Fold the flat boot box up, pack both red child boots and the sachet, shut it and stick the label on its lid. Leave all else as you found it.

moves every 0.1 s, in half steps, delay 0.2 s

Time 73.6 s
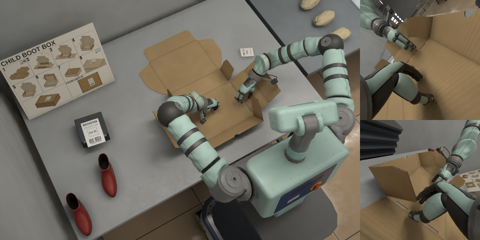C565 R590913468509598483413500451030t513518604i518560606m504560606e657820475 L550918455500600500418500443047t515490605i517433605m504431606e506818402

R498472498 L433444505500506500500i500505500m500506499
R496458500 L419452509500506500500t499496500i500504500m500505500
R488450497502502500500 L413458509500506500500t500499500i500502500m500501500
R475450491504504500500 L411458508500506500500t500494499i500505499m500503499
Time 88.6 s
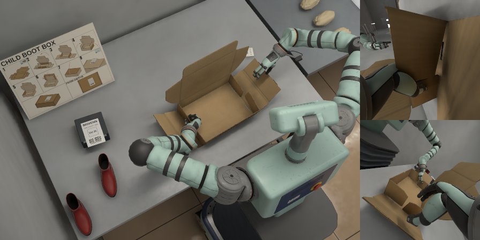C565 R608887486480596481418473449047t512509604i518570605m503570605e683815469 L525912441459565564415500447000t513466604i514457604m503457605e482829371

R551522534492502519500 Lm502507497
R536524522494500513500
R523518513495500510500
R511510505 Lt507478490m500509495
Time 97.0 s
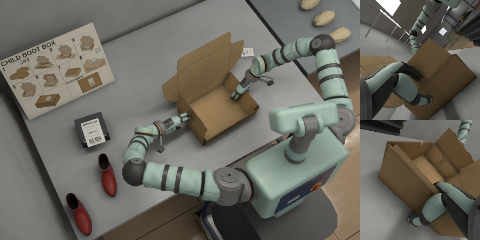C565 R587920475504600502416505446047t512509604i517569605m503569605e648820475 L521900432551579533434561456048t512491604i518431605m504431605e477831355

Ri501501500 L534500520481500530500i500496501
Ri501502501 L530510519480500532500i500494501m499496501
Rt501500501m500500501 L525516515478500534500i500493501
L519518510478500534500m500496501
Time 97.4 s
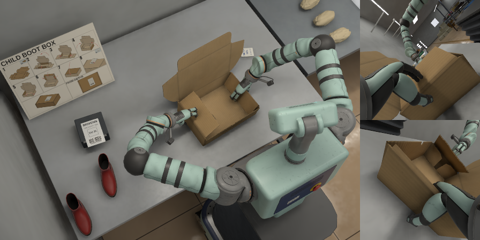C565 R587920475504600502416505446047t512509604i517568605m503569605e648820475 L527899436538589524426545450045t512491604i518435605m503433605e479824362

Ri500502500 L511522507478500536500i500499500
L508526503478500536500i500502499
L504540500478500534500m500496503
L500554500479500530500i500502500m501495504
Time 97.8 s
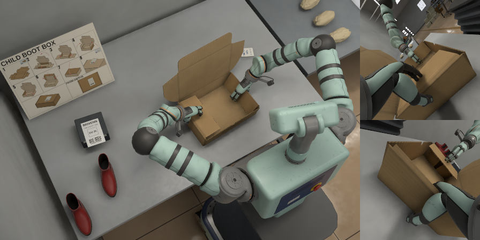C565 R587920475504600503416505446048t513509605i518569606m503570605e648820475 L531902438512599508418515445049t512491604i518428606m503432603e486812375

Rt500500499i501501500 L494548501486500521500
Rm500501500 L490528495
L487522489m500501501
R500500498 L483520486m500502500
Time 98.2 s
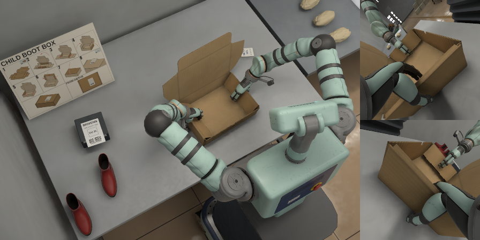C565 R587920475504600502416504446048t513509605i518570605m504570605e649820475 L530911438496600497417495445051t512491604i518429605m504427606e495807388

R498482496500498498500 L481516486i501502501m500503500
R500470496 L481512488m500503499
R508476503502498500500i500498500 L481504486i500504500m500503499
R517488508i499497500m500499500 L482500484i500504500m500504499
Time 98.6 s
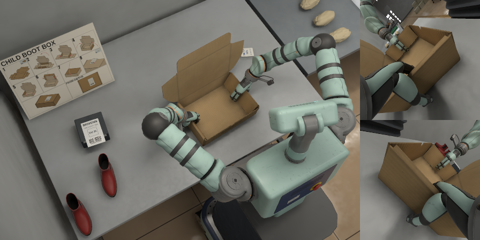C565 R587919475505600502416505446050t513509604i518572605m503571605e648819475 L527915436496600497417495445051t512491604i518428605m504427607e493810387

R519494510i499496500m500498500 L482500484i500505500
R519496510i499494500m500497500 L481500486i500508500m500507499
R513498507m500495499 Li499512500m500511498
Rt500504500i500499500m500499499 L489504491t500496500i499504500m500501499
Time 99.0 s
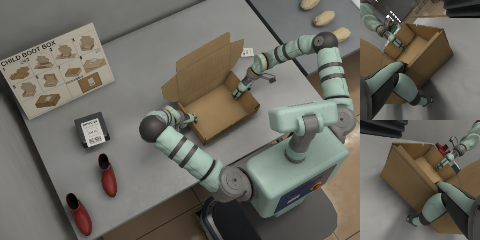C565 R589916476506600504417507445052t513509604i518575605m503574606e649816474 L524915434496600497417495445057t512491604i518422605m504421606e491811384

R504502498t500505500m500500499 L498504496t500495501i500497500m500495500
R500504498 L500504498i500497500m500494500
R498504498t499504501i500499500m500499500 L502504500t500496500
R498506496t499503500m500499500 L502504500t500497500
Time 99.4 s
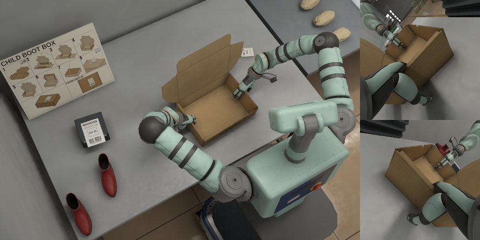C565 R590916477505600504417506445051t513512604i518575605m503576605e650816475 L523916433495600497417494445053t512488604i518424605m504423605e491811384

Rt500503500i500496500m500498500 L502506500t500497499i500505501m500502500
R500506498t501513498i500489500m500494500 L502506500t501487498i500512501m500507500
R502510500t502523494i500482499m500490499 L500508498t502476493i499520499m500511499
R502510500t503527491i499479498m500489499 L500510498t503473491i499522498m500511499
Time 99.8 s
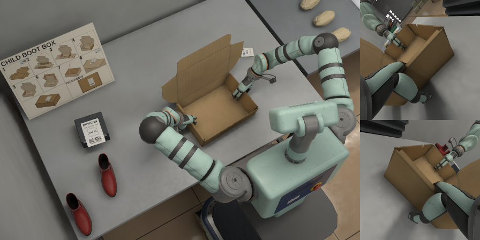C565 R589917477504600503417506445046t513516604i518574605m503575605e650817475 L523917433495600497417495445050t513484604i518423605m504421605e491812385

R504512500t502519493m500493499 L498512498t502482493
R504512502t498483505i500499500m500497501 L496514498t501487494i500524495m500512498
R506512503t497474507i501501500m500498501 L494516495t500494498
R506514503t498473506 L494518495t500498501i500521496
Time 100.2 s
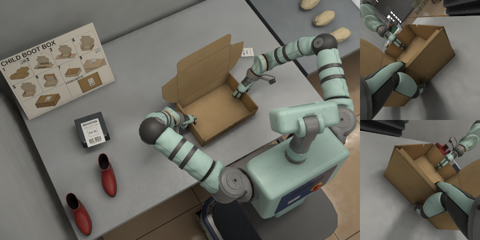C565 R588918476505600504417506445011t515539598i517561605m503564604e649818475 L524918434497600498417496445016t515458596i517430606m504429605e491813385

R506514503t499489501 Lt499505504i499515498m500506499
R506516503t500499500 L492520495t498512505i500509499m500503500
Rm500498500 Lt498517506i500504500m500500501
Lt498523505i500507500m500508500
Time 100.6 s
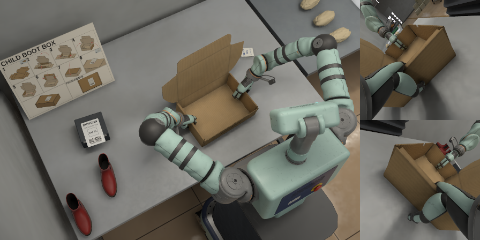C565 R588919476505600504417506445037t512514605i518563605m503563605e649819475 L524918434498600498417497445015t515458598i518432605m504431605e490814384

Ri500498501 L494520495t499518503i500509500m500510500
Li500511500m500512500
Ri500498500 Li500512499m500513499
Rm500498500 Li500513499m500514498
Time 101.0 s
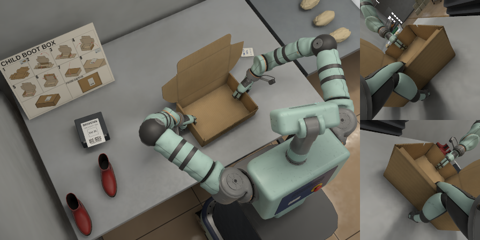C565 R588919476505600504417506445034t513516605i518563606m503563605e649819475 L524918434498600498417497445038t512481604i518431606m504431606e490815384

Li500514498m500514497
Li500515498m500515497
Li499516498m500516497
Ri499498499 Lt500502500i499512498m500512497
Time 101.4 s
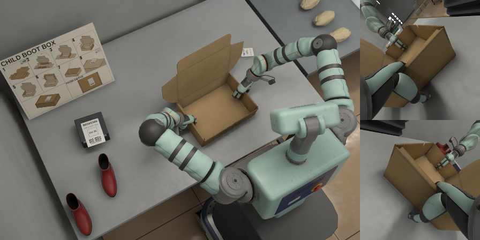C565 R588919476505600504417506445033t513516605i518562606m503562606e649819475 L524918434498600499417498445039t512483604i518433606m503432606e490815384

R508514505t500498499i499501499m501501499 L494520495i499513498m500514496
R511516507m501502499 L498522498i500514498
Ri500502500 L500522498i500514498
L498522498i500514497m501514496
Li500515497m501514496
Rm499500500 Lm501515496
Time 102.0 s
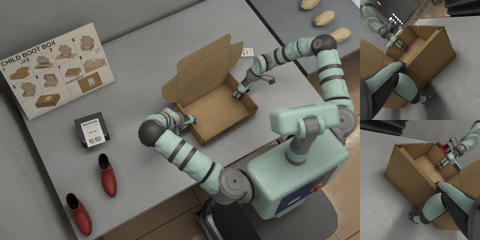C565 R588919476505600504417507445037t512515604i517564605m504564605e649819475 L525918434499600499417499445039t512485604i518434606m503434606e490815384

Rm499499500
hold
Ri500498500 Li499515497m500515495
hold
Ri500500501m500500501 Li499513498m500513496
R511510507 L496516496t501499500i500504499m500504499
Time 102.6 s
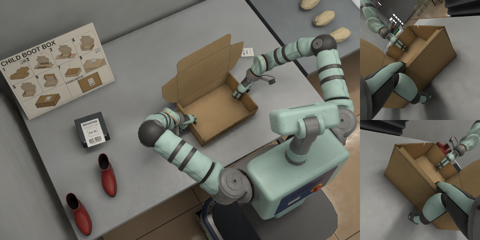C565 R588919476505600504417507445038t512514604i517565605m503565605e649819475 L525918434499600499417499445038t512485604i518435605m503435605e490816384

R511502507t501509499i500494499m500497499 L496508496t501491499i500507499m500505499
R509496507t502520496i500486497m500493498 L496502496t502480496i500515497m500509498
R510494505t503529491i500479494m500489497 L498498498t503471490i499523494m500514496
Rt502524492i499481495 L498500496t502476491i499523494
R508500499t499487504i500502501m500501501 L497506494t501486495i500521495m500513497
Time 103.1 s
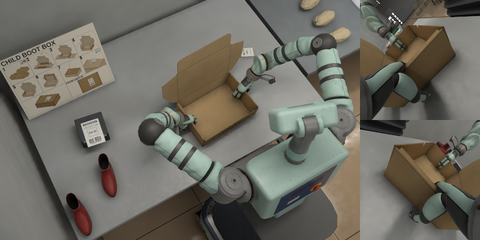C565 R589918477506600505417508445028t513522603i518562605m503563605e649818475 L524918434498600498417497445032t513478603i518434605m503433606e491814384

R506506499t498478507i500505502m500503502 L495510491t498523508i501502501m500502501
R506510501t498476505i501505501m500504502 L495516491t498528509m501502501
R506514501t499490501m501502501 L495520491t498526506
R506516501t500498500i500501500 L495522493t499510501m501504499
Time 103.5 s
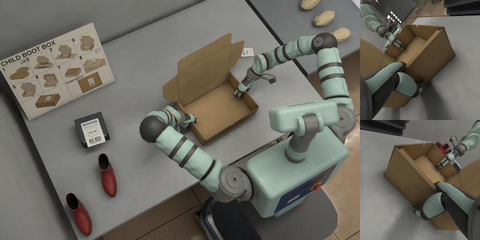C565 R589918477506600504417507445021t513526603i517560605m503560605e649818475 L525918435497600498417496445010t515460598i518438605m503438605e491813385

R506516501 L495522493i500505499m500505499
R506516501i500499500m500499500 L495522493t500499500
Rt500501500m500498500 Li500505499m500506499
Ri500498500 Li500506499
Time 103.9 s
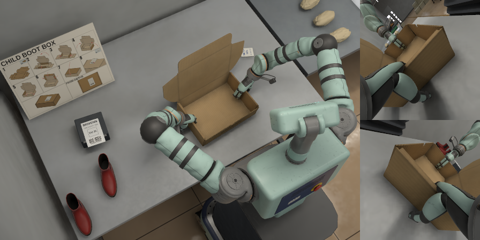C565 R589919477505600504417506445033t513517604i518563606m504563606e649819475 L525918435496600497417496444034t513483604i518437606m504437606e491814386

Ri500498500m500497500 Lm501506498
Ri500498500 Li500506499m501507498
Rm500497499 Li499507499
Ri500498499 Lm500507498
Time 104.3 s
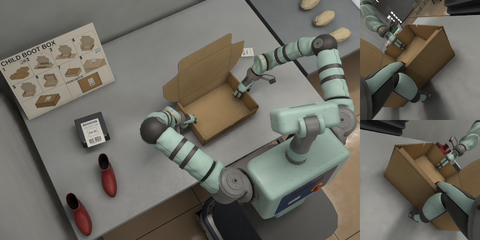C565 R589919477505600504417506445031t513518604i518562606m504562606e649819475 L525918435497600498417496445033t513482605i518437606m503437606e491814386

Lm500508498
R506510503500498498500m499498499 L495520493i500508499
R506500505503498494500 L495518493
R505494507507500491500 L497516494m500508498
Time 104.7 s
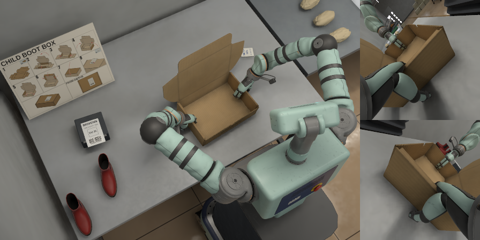C565 R589919477505600504417506445030t513518604i518561605m504561605e649819475 L525918435497600498417496445033t513482605i517438606m504438606e491814386

R505490507509500487500
R508490505507500491500 Li500508499m500508498
R510492505502500496500i499496500 Li500508498m500508497
R509496507m501495499
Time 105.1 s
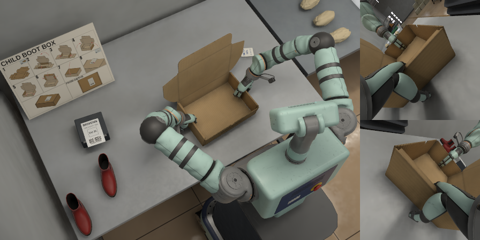C565 R590918478512599508418514445031t513518604i518561605m503561605e644814474 L525918435497600498417496445032t513482605i518438606m504438606e491814385

Ri499493500m501493498 Lm500509497
R506498505i500491499m501491498 Li500509498
Ri500490499
Ri500489498m500489497
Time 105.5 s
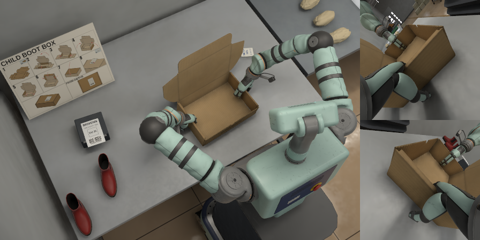C565 R591917478515598510418518445035t513518604i518566606m503566606e643812473 L525918435497600498417496445032t513482605i518439605m503438605e491814385

Ri499488498m500488497 Li499509498
Ri499487498m500488496 Lm501509497
R506500505497500506500i499487498m501487496
R507504507493500511500i500486497m501487496 Lm501510497
R509506507491500513500m501487496 Li500510498
R509508507493502513500i500487497 Lm500510497
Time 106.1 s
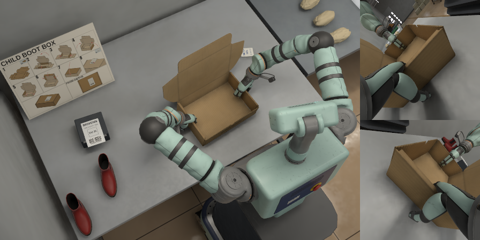C565 R590917478513599508418515445033t513518604i517563606m503563606e644813473 L525918435497600498417497445032t513482605i517439605m504438605e491814385

R509512507495502510500m500489496
R511514507495500508500
R511516507 Li500511498m500511497
Ri499492498
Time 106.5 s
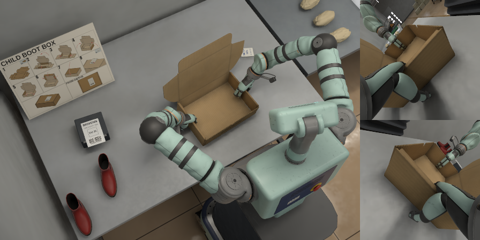C565 R590918478507600504417508444028t513518604i518559605m504559605e649818475 L525918435497600498417496445032t513482605i518438605m503438605e491814386

Ri499493498m500493498
Ri499494498m500494498
Rm500495498 Li499512498m501512496
Ri500495499
Rt500501500i500496499m500495499
Rt500505500i500500501m500500501 Li500512497
R511516507i500502501m500501501 Li500513497
R510518505t500505500 Lm500513496
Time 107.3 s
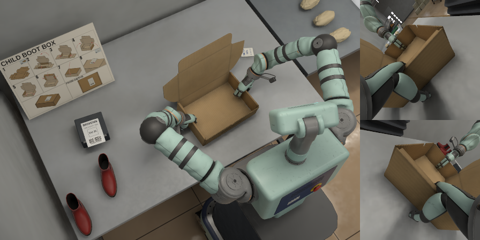C565 R589918478506600504417507444027t513518604i518558605m504558604e649819475 L525918435497600498417496445032t513482605i517438606m504438605e492814386

R508518503t500505500
R506520503t500504500
R504520502t500503499i500495499m500498499 Li500513497
R504520500t501512496i500489497m500494498
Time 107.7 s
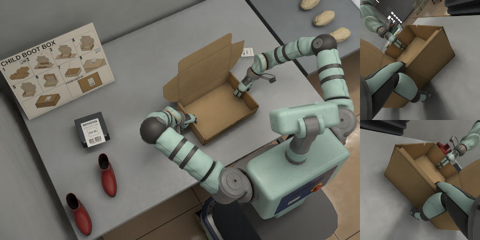C565 R589919478506600504417507444023t513524604i518560606m504560605e649819475 L525918435497600498417496445031t513482605i518439606m503439605e491814386

R504522500t502521491i499482495m500491497
R504520500t503525488i499480493m500490497
Rt502517491m500492497 Li500512496m501512495
Rt502518491i500482493m500492497
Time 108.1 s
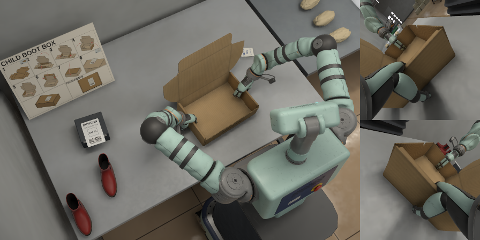C565 R589919477505600504417506444008t514535601i518555605m504556604e649820475 L526918435497600498417497445031t513482605i518439606m503439605e491815386

Rm500492497
Rt502519490i499482493m500491497 Li499512497
Rt502517492i498483494m501492498
Rt502514493i498485495m501493498
R506520503t501507497i500493498m500497499
Rt500500499i501500500m499500500
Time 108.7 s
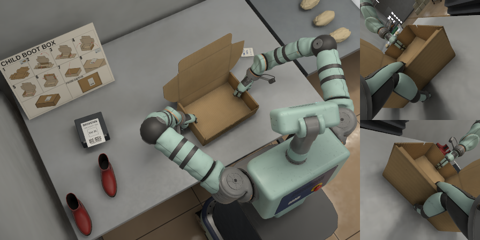C565 R588919477504600503417505444004t514537601i517553605m503553604e649820475 L526918435497600498417497445031t513482605i518439605m504439605e491815386

Rt500499500i501501500m499501500
Rt500499500i501501499m500502499
Rt500498500i501502499m500502499
Lm500512496
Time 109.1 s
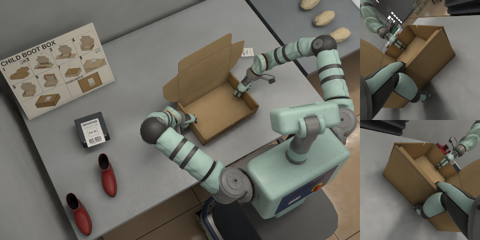C565 R588919477504600503417505444006t514535601i518554605m503554605e649820475 L526918435497600498417497445031t513482605i518439605m504439605e491815386

Rt500498500m500501500 Li500512498
Rt500499500
R504518500
R504520500
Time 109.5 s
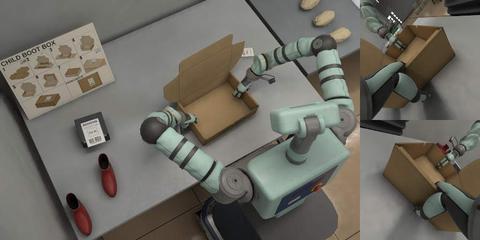C565 R588920477504600504417506444011t514533601i519557604m503557604e649820475 L526918435497600498417497445031t513482605i518439605m503439605e491815386

hold
R504522500t500494502i499500501m500500501
Rt499492503
Rt499491503 Lm500511496
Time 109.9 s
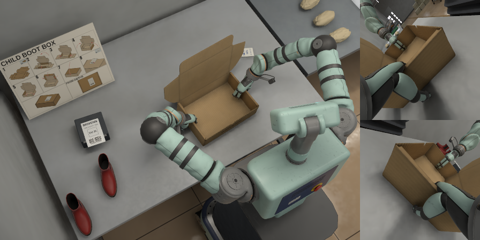C565 R588920477504600503417506444011t514533601i519557604m503557604e649820475 L526918435497600498417497445031t513482605i518439606m503439605e491815386

hold
Rt500496500
Rt500498500 Li499512497m501511496
Rt500498500
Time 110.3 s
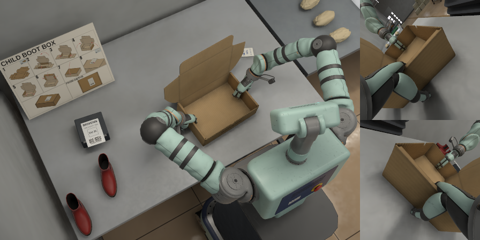C565 R588920477504600503417505444019t513525604i518557605m503557605e649821475 L526918435497600498417497445031t513482605i518440606m503440605e491815386

Ri500501500m501501500
R510512505t500493500i500507500m501507500 L494512495t500506500i500506498m500505497
R513500507t500488500i500512500m500512500 L498508498498498504500t500509500i500501499m500500498
R511490507t500488500i500511500m500511500 L502500500t500508500i500499499m500499498
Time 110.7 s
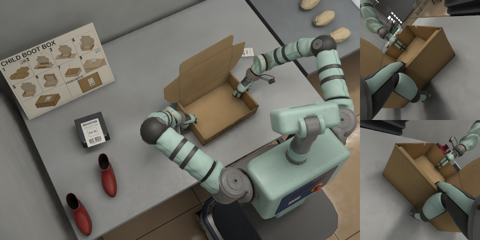C565 R588920477504600503417505444023t512522604i518557605m503557605e649821475 L526918435497600498417497445031t513482605i517440605m504439605e491815386

R508482503 L504490500i500498499m501498498
R504476498 L506482501i500498499m501497499
R500472496 L506478501i500497500m500496500
R497462492 L506468501i500495501m499495502
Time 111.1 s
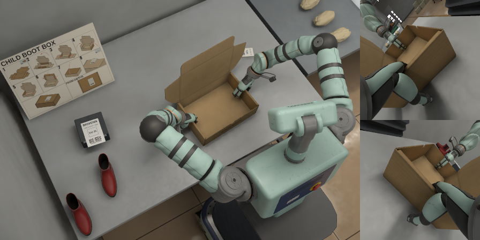C565 R589917478505600503417506444046t512510604i518569605m504569605e650818475 L526917435496600497417495444041t513490605i518437604m504437603e492813386

R493444491 L506458499i500495501m499496502
R497430492 L506444501
R505420492 L506430503i500498500m500498501
R519424490 L506430501
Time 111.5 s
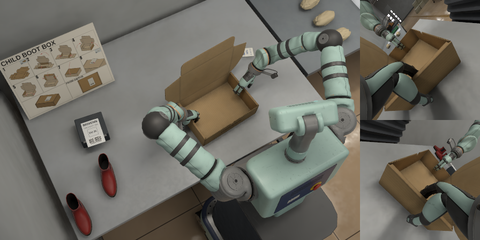C565 R588907477504600503417505444047t512509604i518569605m504569605e652811474 L527909436496600497417495444047t513491605i518432605m503432605e494806386

R538436488e548460483 L506440501
R550454485e562480487 L502456500t500505500i500494500m500494500
R558470484e568494487 L502470498t500511500i500489500m500489500
R550480487e557504490 L502484498t500516500i500484500m500485500
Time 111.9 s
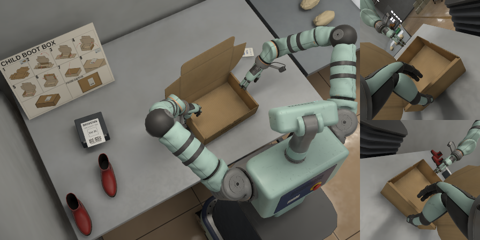C565 R593893476504600503417505444048t512509604i518569605m504569605e659799470 L528897436496600497417495444048t513491605i518431605m503430606e497794383

R533488490e537508494 L500494500t500515498i500486499m500485499
R517494494e516506498 Lt500510498
Li500497499m500495500
R500498498 Lm500498500
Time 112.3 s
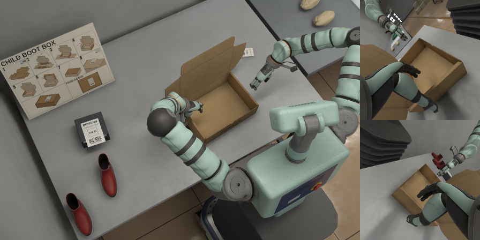C565 R603888473504600503417505444048t512509604i518569605m504569605e672798467 L528892437496600497417495444080t513506604i518414605m503416606e498791381

hold
hold
hold
hold
hold
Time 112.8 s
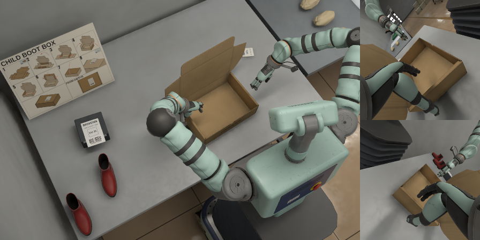C565 R604888473504600503417505444048t512509604i518569605m504569605e673798467 L528892437496600497417495444081t512511603i518412605m503410605e498791381

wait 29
R508496501 L495494489
R517496506e516512500 L486492476
R529498513e526518499 L474488461
R538498518e537522496 L464482446
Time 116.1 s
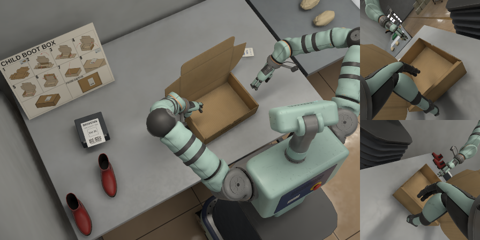C565 R604888474504600503417505444048t512509604i518569605m504569605e674798467 L527892436496600497417495444081t512511603i518412605m503410605e498791381

R544496519e539522494 L453478432e462498421
R542498519 L446476424e451512396
R531498515 L440476419e455520382
R519496510 L440476419e465526381
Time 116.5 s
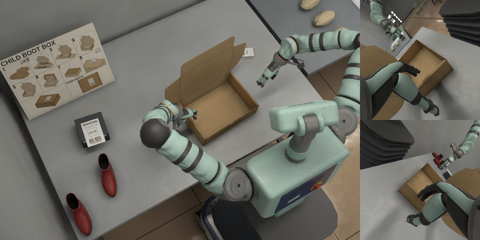C565 R612888478504600503417505444048t512509604i518569605m504569605e682802465 L520889425496600497417495444081t512511603i518412605m503410605e492789368

R510496503 L448478428e477528395
L456480439e488528412
L471486457e495522439
L483490474e498514466
